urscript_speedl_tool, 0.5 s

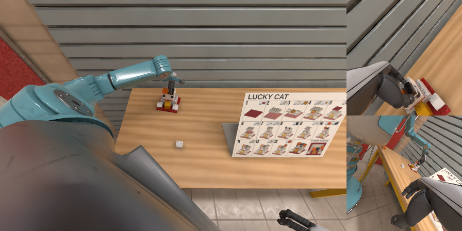R 354 505 -46, -10 98 14, -57 -17 81, 60, tips 15 10 125, 21 84 126, 4 85 125. L -9 467 545, 0 100 0, -21 0 -98, 19, tips 15 -23 124, 15 -69 125, 7 -45 62. Base. Head 45 52. Camera 585, 0 79 61, 100 0 0

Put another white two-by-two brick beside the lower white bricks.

speedl(in_tool([0.000, 0.000, 0.000, 0.00, 0.00, 0.00]), a=5) # right
rq_move(97) # right
set_thumb([0.000, 0.000, 0.000]) # right
set_index([0.000, 0.000, 0.000]) # right
set_middle([0.000, 0.000, 0.000]) # right
speedl(in_tool([-0.021, -0.046, -0.083, 0.02, -0.12, 0.50]), a=5) # left
rq_move(177) # left
set_thumb([0.000, 0.010, 0.000]) # left
set_index([0.000, -0.015, 0.000]) # left
set_middle([-0.002, 0.001, 0.021]) # left
set_base([0.000, 0.000, 0.000])
set_head([0.00, 0.00])
